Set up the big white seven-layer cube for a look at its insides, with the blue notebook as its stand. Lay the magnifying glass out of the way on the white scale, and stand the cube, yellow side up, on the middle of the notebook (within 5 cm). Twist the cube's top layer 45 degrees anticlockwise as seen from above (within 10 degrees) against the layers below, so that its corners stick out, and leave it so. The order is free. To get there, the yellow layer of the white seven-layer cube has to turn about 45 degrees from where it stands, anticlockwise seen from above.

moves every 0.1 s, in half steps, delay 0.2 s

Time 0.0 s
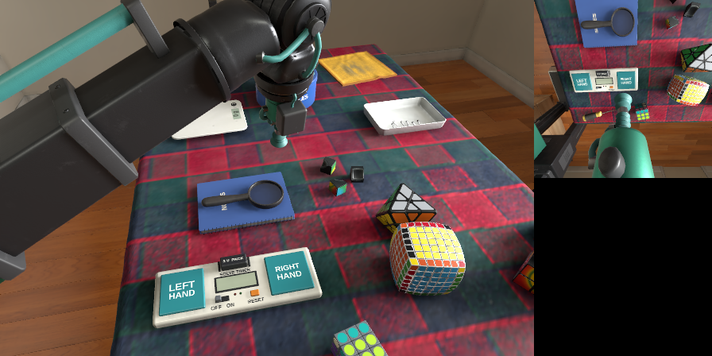C542 R501578350496598518594498535040e483538329

hold
R498506514
R493514538
R488530562
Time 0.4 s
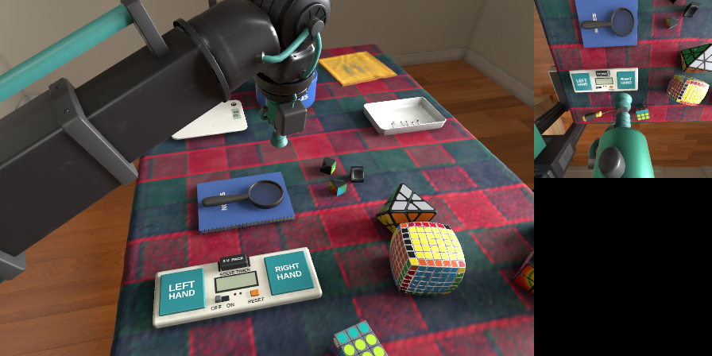C542 R501578350496598518594498535040e483538329

R486548576
R486570584496500500500
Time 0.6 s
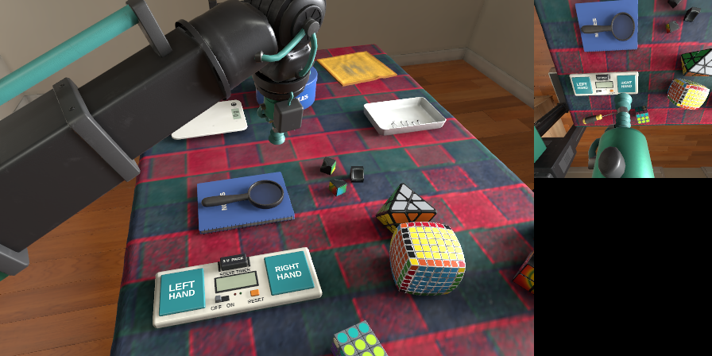C542 R500581357496598518593498535040e482541335

R486586588492500498500
R486596582490500496500
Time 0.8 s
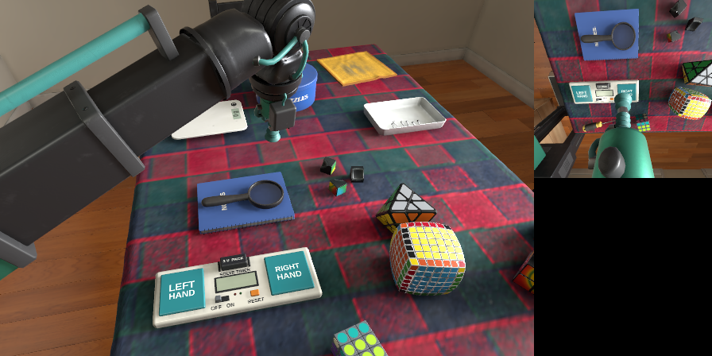C542 R498589366496599516594498535040e481547344

R486604574488500496500
R488610562486500498500
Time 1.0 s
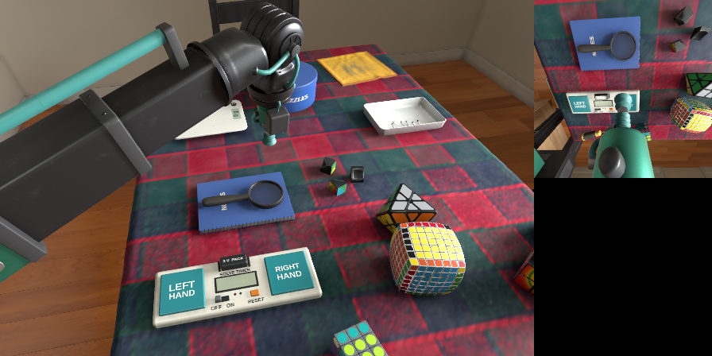C542 R497599376497599512593498535040e479555354

R491616552486500498500
R493612538488500496500
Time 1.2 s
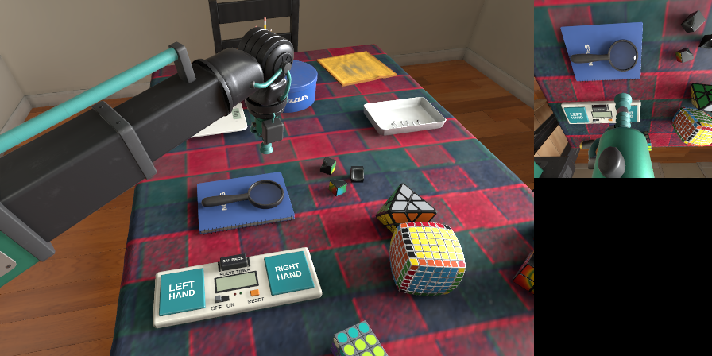C542 R495611383498600507593499536040e478565362

R493604526492500498500
R496586514496500498500
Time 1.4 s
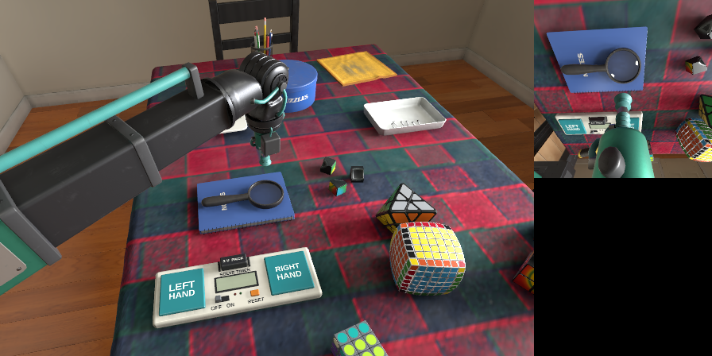C542 R495624387499600502593500536040e477576368

R498564506
R500538502500500500500
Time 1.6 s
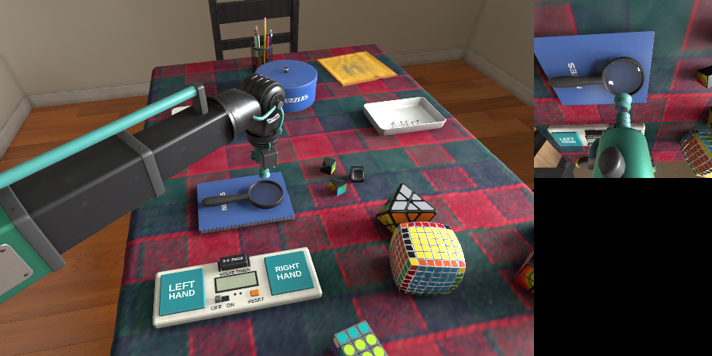C542 R494633389500600500593500536040e477585371

R500516500
hold
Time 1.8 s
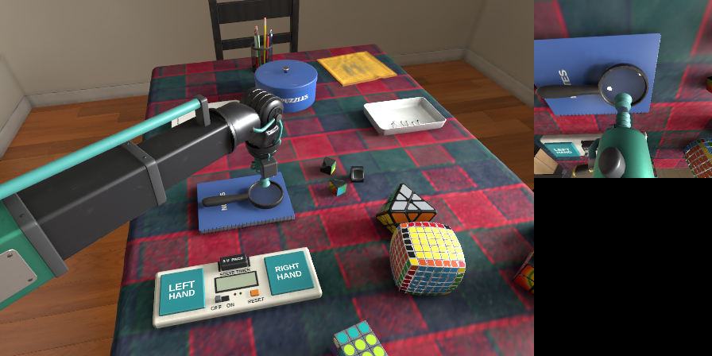C542 R494638389500600500593500536040e477587371

hold
R500498500500500500460
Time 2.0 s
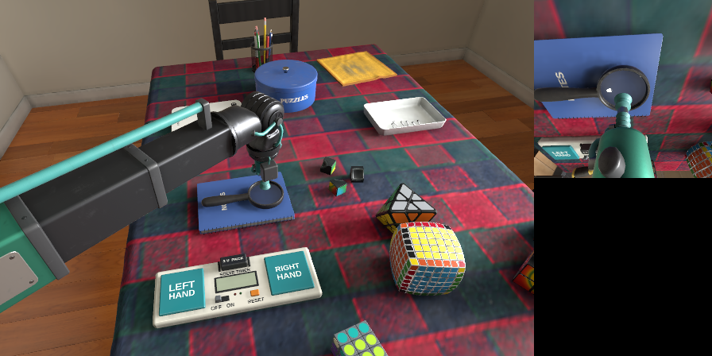C542 R494639389500600500593500536040e477589371

R500502502
R500508502
R500510500
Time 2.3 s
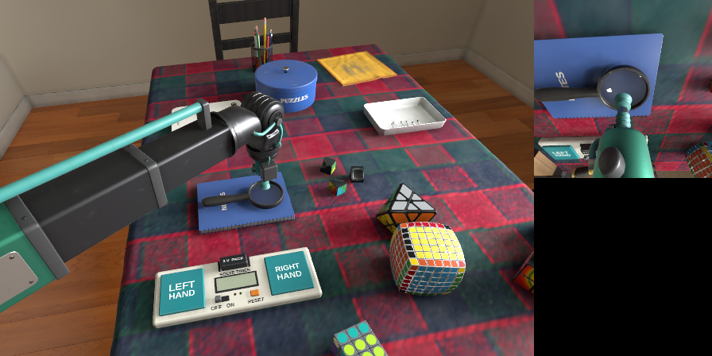C542 R494639389500600500593500536040e477589371

R500512500
R500512500
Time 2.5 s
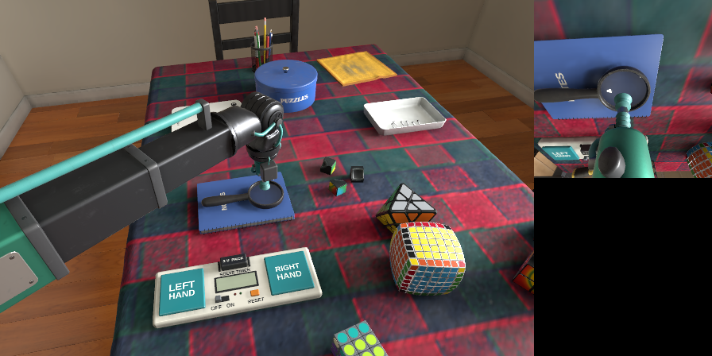C542 R494640389500600500593500536000e477590371

R500512500
R500510500
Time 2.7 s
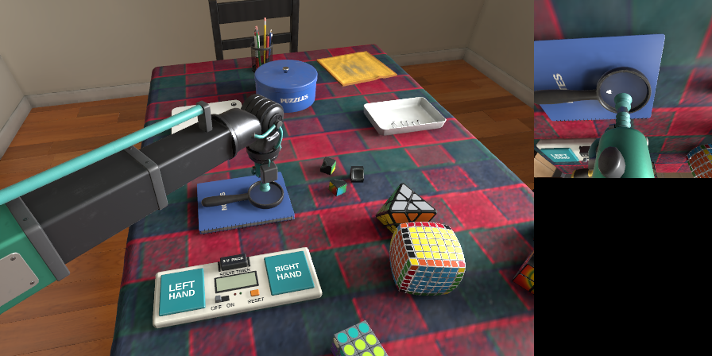C542 R494641389500600500593500536000e477591371

R500510500
R500512500
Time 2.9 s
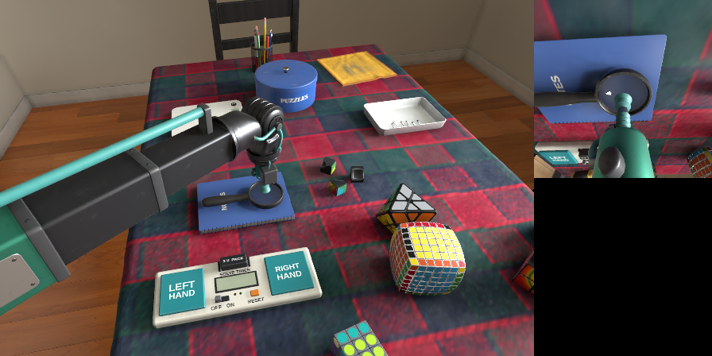C542 R494642389500600500593500536000e477592371

R500512500
R500500500
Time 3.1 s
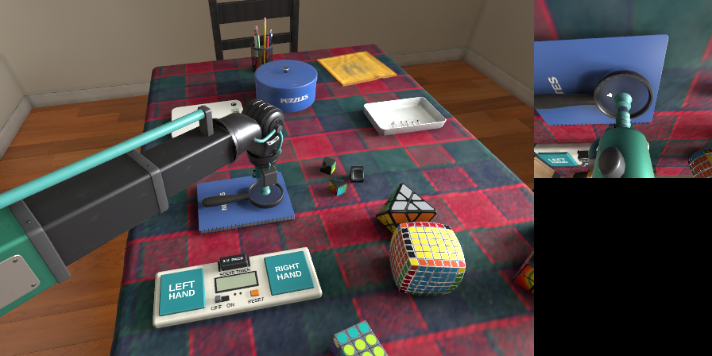C542 R494643389500600500593500536000e477593371

hold
hold
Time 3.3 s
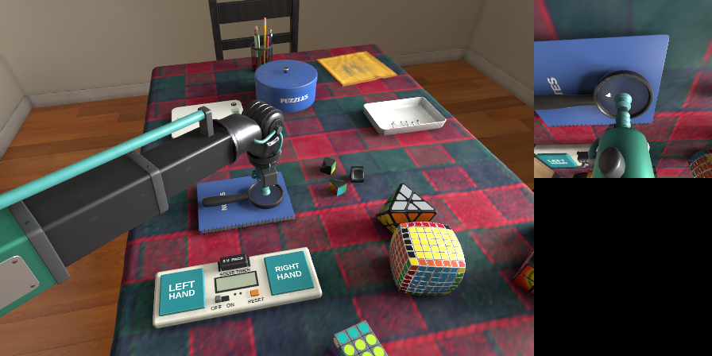C542 R494643389500600500593500536000e477593371

hold
hold
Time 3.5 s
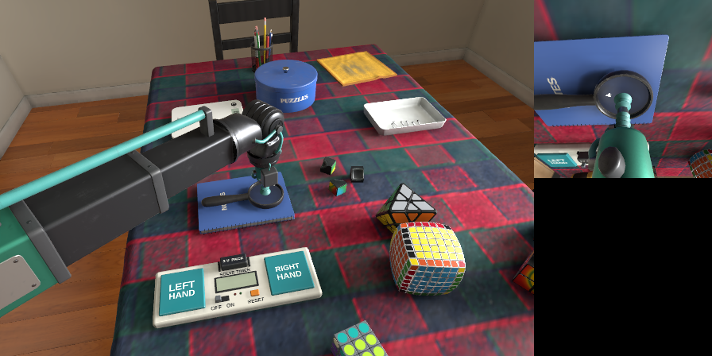C542 R494643389500600500593500536000e477593371

hold
R498480504
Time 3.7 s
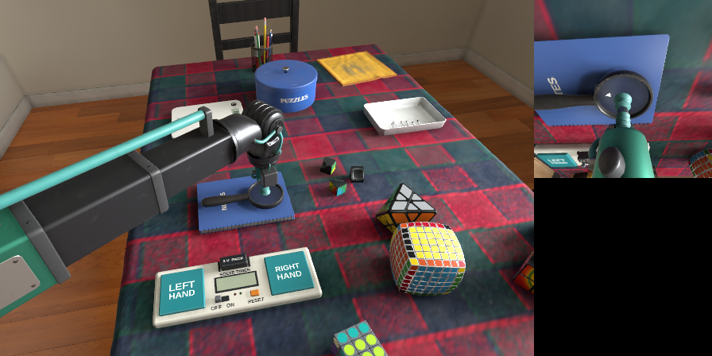C542 R494643389500600500593500536000e477593371

R496460512
R487450534
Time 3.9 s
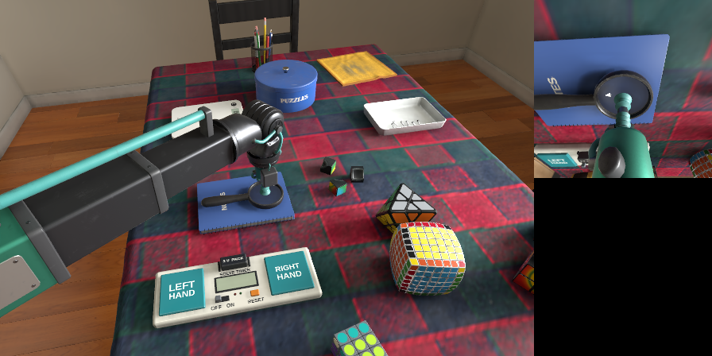C542 R494643389500600500593500536000e477593371

R481448558
R472456577
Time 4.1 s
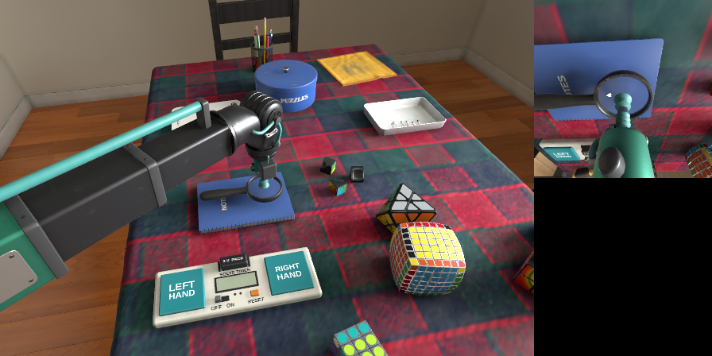C542 R493638391500600500593500536000e476589372

R466470589
R466480595500498500500
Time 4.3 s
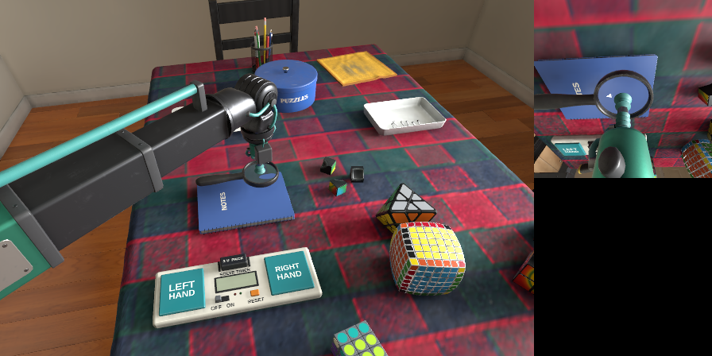C542 R490631401500600500593500536000e474583382

R463486599
R464492597
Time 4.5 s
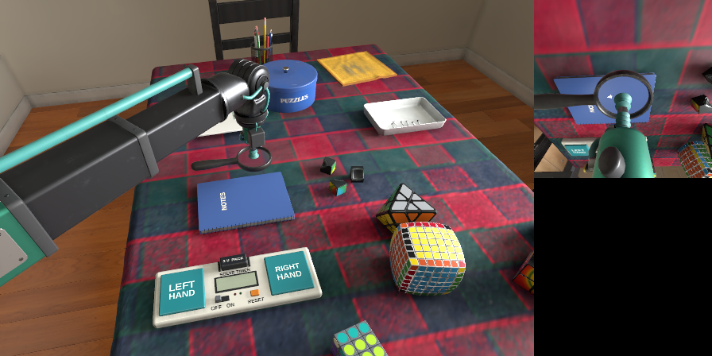C542 R486629411500600500593500536000e471581392

R463494599
R463498599
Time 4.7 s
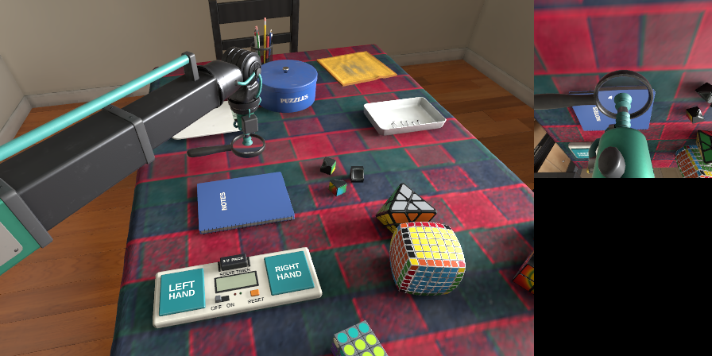C542 R482628422500600500593500536000e468580401

R464500597500498500500
R464502597
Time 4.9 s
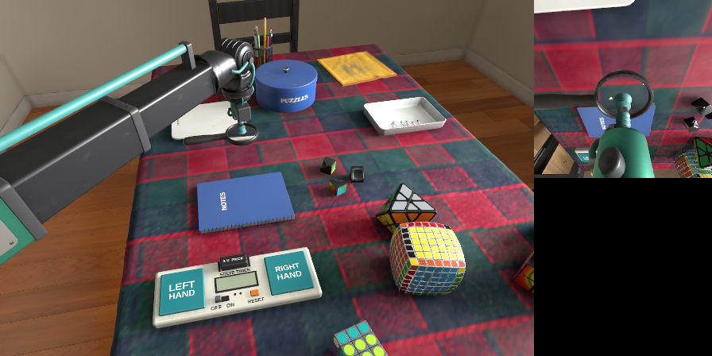C542 R479628430500600500593500536000e466580407

R464504597
R466510597
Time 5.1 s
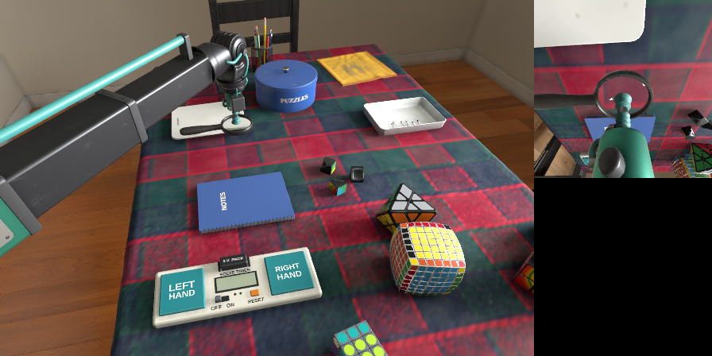C542 R474628444500600500593500537000e461580422

R466516595
R466524591500498502500
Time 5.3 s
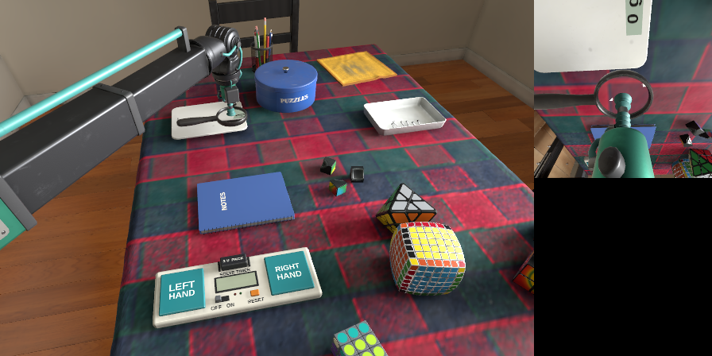C542 R471629451500600500593500537000e460580427

R472532573
R481538550
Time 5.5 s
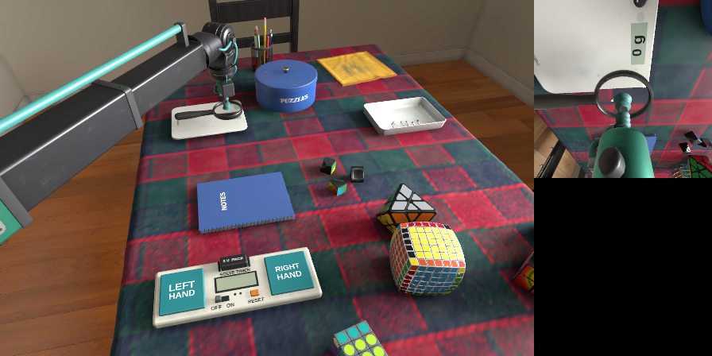C542 R466632464500600499593500538000e455583442

R489538528
R496524510502500500500
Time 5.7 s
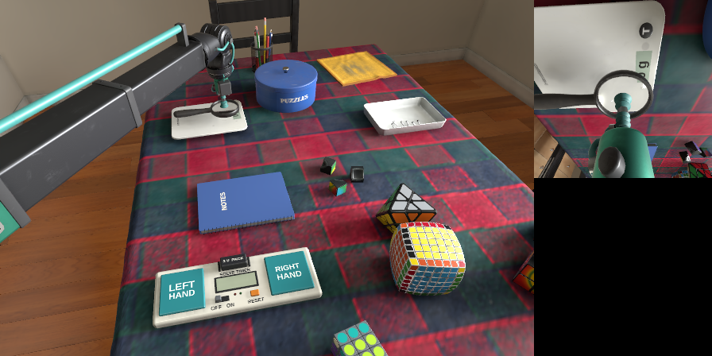C542 R464635469500600499593500538000e454585446

hold
hold
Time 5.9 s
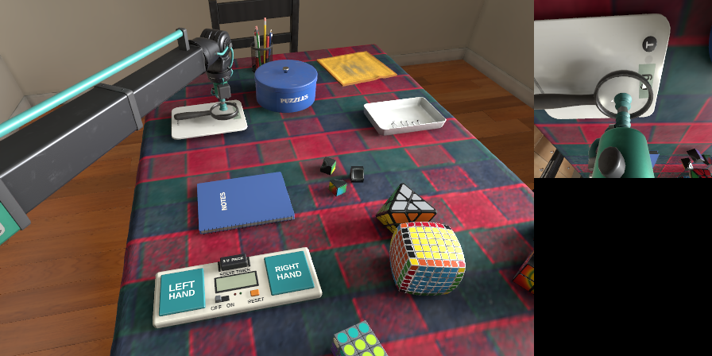C542 R464639472500600500593500538000e453590449

hold
R500500500
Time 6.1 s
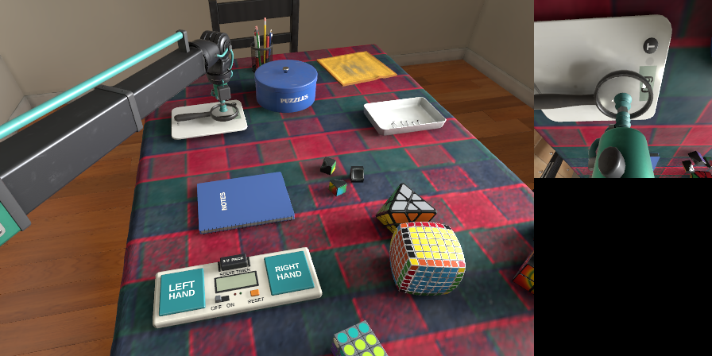C542 R463639472500600500593500538000e453590449

R500504500
R500508500
R500510500
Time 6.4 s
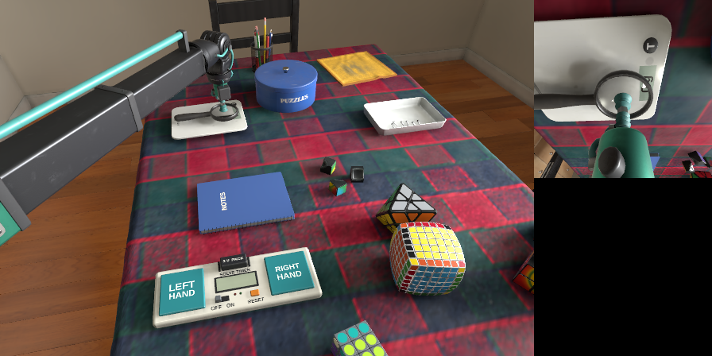C542 R463639472500600500593500538000e453590449

R500510500
R500510500
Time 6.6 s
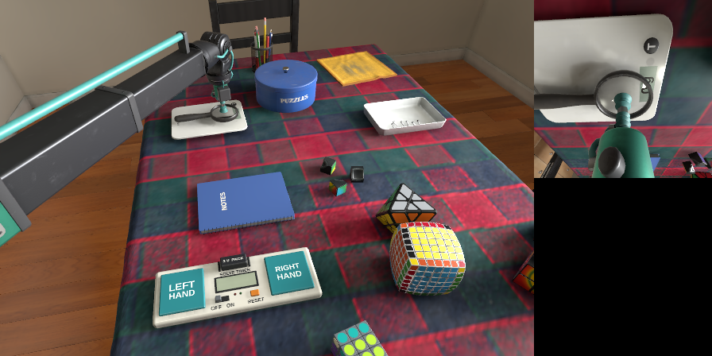C542 R463640472500600500593500538000e453591449

R500510500
R500510500
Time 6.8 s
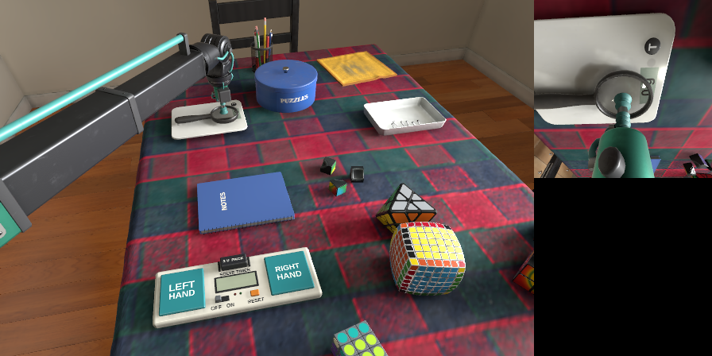C542 R463641471500600500593500538000e453592449

R500500500
hold
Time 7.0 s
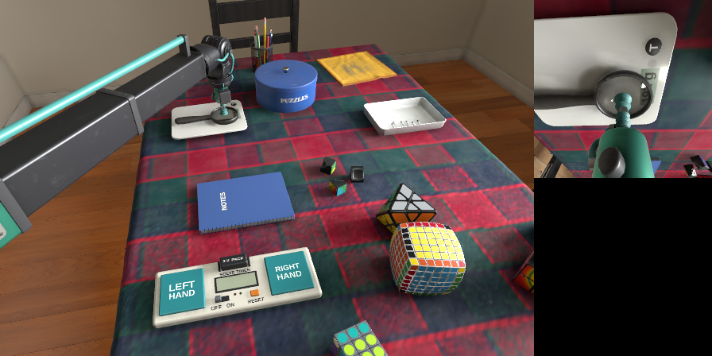C542 R463642471500600500593500538000e453592449

hold
hold
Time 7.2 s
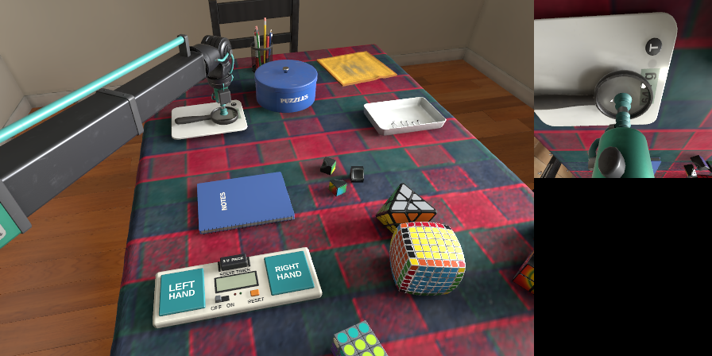C542 R463642472500600500593500538000e453592449

hold
hold
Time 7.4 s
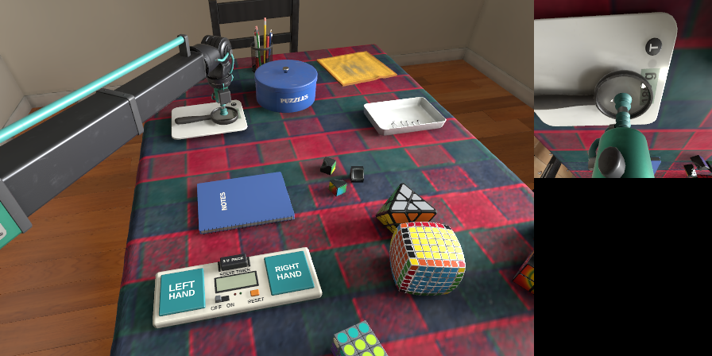C542 R463642471500600500593500538000e453592449

R500500500500500500530
hold
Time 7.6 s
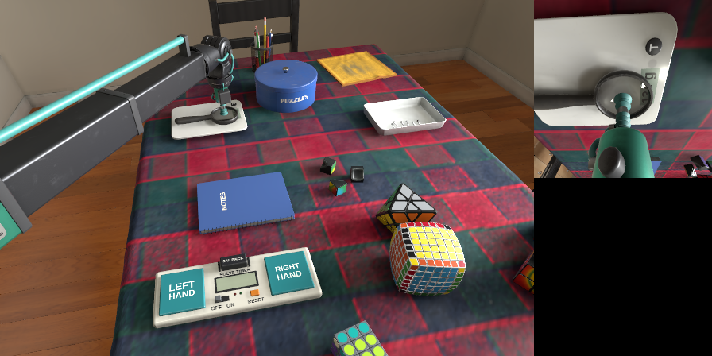C542 R463642471500600500593500538000e453592449

hold
hold
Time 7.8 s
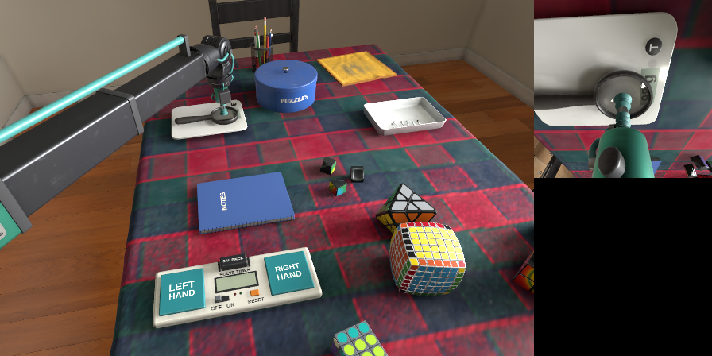C542 R463642471500600500593500538000e453592449

hold
hold
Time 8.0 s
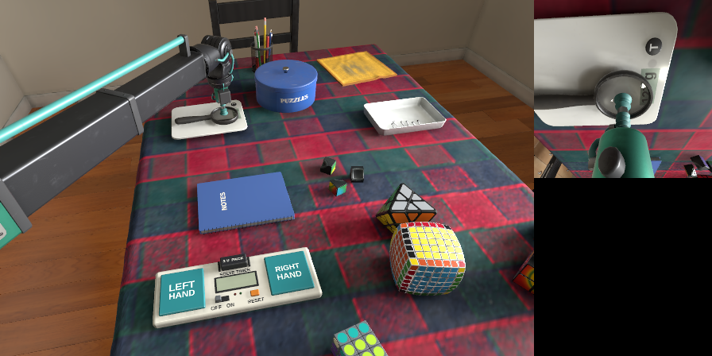C542 R463642471500600500593500538040e453592449

R502494500
R502480500
